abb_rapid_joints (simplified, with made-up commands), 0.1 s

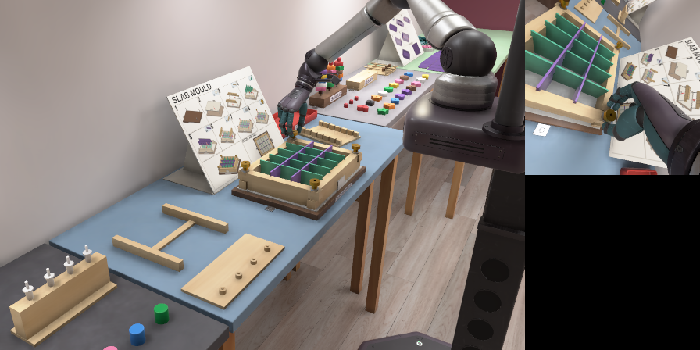R joints 47 72 34 72 4 52 -112, 568 -144 948, 2 -1 -100, 22 98 0, 32, tips 15 23 124, 24 70 126, 6 70 125, -10 40 66, -21 39 59. Torso joints 860. Base. Camera -125 1206 1524, 46 -77 -44, -86 -52 1
MoveAbsJ [47.1,71.7,34.0,71.9,3.6,52.2,-111.7], v10, fine, tool0;
g_MoveTo 32.1;
Set_thumb [15.0,22.7,124.4];
Set_index [23.9,69.7,125.5];
Set_middle [6.0,70.0,125.3];
Set_ring [-10.2,40.5,66.1];
Set_little [-21.3,39.4,59.2];
Set_torso [859.6];
Set_base [0.0,0.0,0.0];

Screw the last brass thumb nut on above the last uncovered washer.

MoveAbsJ [39.7,77.7,34.5,55.9,-7.0,75.8,-128.5], v800, fine, tool0;
g_MoveTo 32.2;
Set_thumb [14.3,21.9,124.5];
Set_index [23.9,69.9,125.5];
Set_ring [-10.2,40.5,66.2];
Set_little [-20.9,39.5,59.2];
Set_base [-0.1,-0.1,0.0];
